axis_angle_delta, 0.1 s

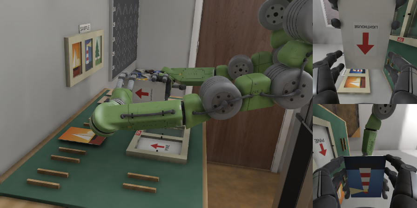R 464 12 181, 2 100 -1, 0 1 100, 96, tips 18 -56 147, 18 57 147, -18 57 147, -18 -56 147. L 565 20 181, -1 -100 0, 0 0 -100, 108, tips 18 62 147, 18 -62 146, -18 -62 147, -18 62 147. Base. Camera 352 924 489, 12 -93 -35, -99 -15 7

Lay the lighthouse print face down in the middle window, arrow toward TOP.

right position: 0.0 0.0 0.0; gripper: 8.2; thumb: 0.0 0.3 0.0; index: 0.0 -0.5 0.1; middle: 0.0 -0.5 0.1; ring: 0.0 0.7 0.1
left position: 0.0 0.0 0.0; gripper: 9.6; thumb: 0.0 -0.6 0.0; index: 0.0 0.6 0.0; middle: 0.0 0.5 0.0; ring: 0.0 -0.5 0.0
base: 0.0 0.0 0.0
